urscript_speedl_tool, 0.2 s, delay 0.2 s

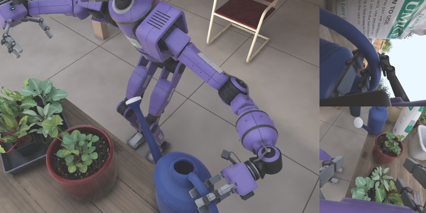R -457 625 807, 58 68 -46, -57 -6 -82, 128. L 124 797 292, -87 24 -43, 1 -86 -51, 25. Camera 1102, 0 77 64, 100 0 0

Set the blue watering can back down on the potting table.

speedl(in_tool([0.000, 0.000, 0.000, 0.00, 0.00, 0.00]), a=5) # right
rq_move(0) # right
speedl(in_tool([-0.132, 0.026, -0.008, 0.03, 0.11, 0.32]), a=5) # left
rq_move(254) # left
